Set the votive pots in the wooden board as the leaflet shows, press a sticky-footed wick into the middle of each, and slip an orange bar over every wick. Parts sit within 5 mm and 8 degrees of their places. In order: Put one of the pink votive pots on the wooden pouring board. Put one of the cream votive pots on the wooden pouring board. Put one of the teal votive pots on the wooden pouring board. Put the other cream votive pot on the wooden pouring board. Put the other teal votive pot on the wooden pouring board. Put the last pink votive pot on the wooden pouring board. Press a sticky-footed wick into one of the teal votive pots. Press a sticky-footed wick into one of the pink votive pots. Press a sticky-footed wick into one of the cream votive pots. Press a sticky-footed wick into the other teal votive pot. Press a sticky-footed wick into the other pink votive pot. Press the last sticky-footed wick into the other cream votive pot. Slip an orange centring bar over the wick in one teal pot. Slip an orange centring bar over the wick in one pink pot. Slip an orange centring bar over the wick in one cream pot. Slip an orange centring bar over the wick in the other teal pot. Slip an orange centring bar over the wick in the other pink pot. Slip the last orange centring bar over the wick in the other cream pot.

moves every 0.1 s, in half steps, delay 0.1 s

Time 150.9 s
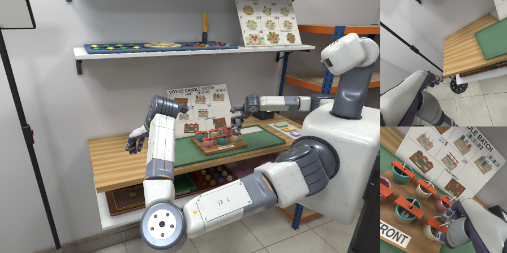C523 R570644579500600500460500592011t515528625i516565626m507544570r490541562l478540556e663592543 L470609441500600500573500432096t515512623i521394624m504394625r488393622l472396602e493606355

R506432491m500500502r500500502
R516424477500502500500m500500502r500500502l500500502
R526422460i499500500m500500502
R537430445m500500502
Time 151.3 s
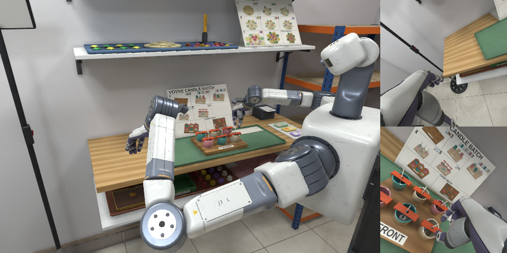C523 R573631575500600500461500592011t515528625i516565626m507543572r490541565l479540559e666588543 L470609441500600500573500432096t515512623i521394624m504394625r488393622l472396602e493606355

R545442435
R549452427
R552462423
R548470428
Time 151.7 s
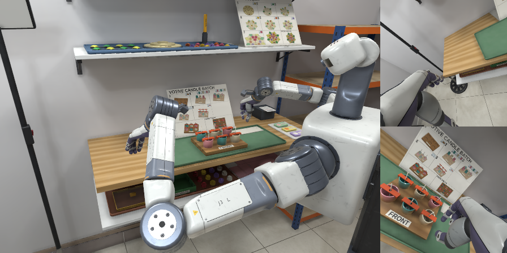C523 R580620564500600501461499592011t515528625i515565626m507543574r490541565l479540559e673585541 L470608441500600500573500432096t515512623i521394624m504394625r488393622l472396602e493606355

R543478436e536484489
R537484448
R528488459
R515496475
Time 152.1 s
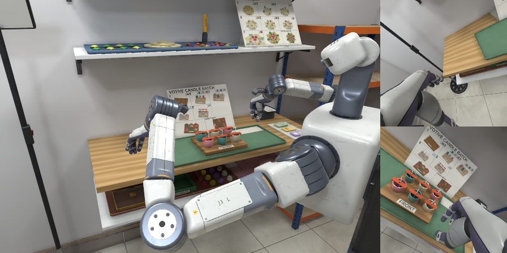C523 R590614549500600501461499592011t515528625i515565626m507543574r490541565l479540559e682582538 L470608441500600500573500432096t515512623i521394624m504394625r488393622l472396602e493606355

hold
R500500500
hold
hold
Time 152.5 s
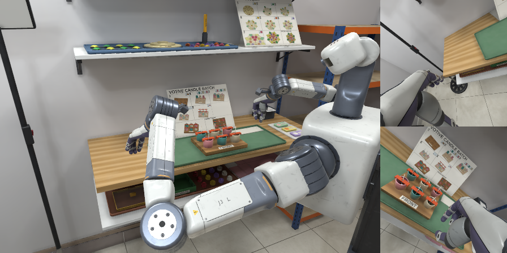C523 R591614547500600500461500592011t515528625i515565626m507543574r490541565l479540559e682582538 L470609441500600500573500432096t515512623i521394624m504394625r488393622l472396602e493606355

hold
hold
hold
hold
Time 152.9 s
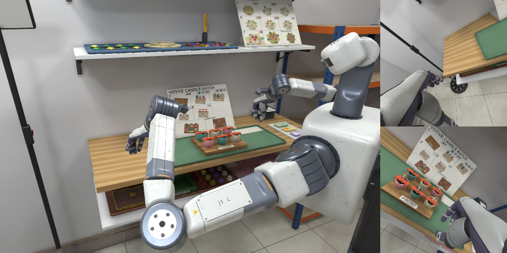C523 R591614547500600500461500592011t515528625i515565626m507543574r490541565l479540559e682582538 L470608441500600500573500432096t515512623i521394624m504394625r488393622l472396602e493606355

hold
hold
hold
hold
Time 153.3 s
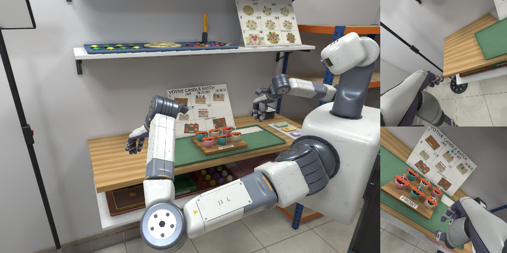C523 R591614547500600500461500592011t515528625i515565626m507543574r490541565l479540559e682582538 L470608441500600500573500432096t515512623i521394624m504394625r488393622l472396602e493606355

done
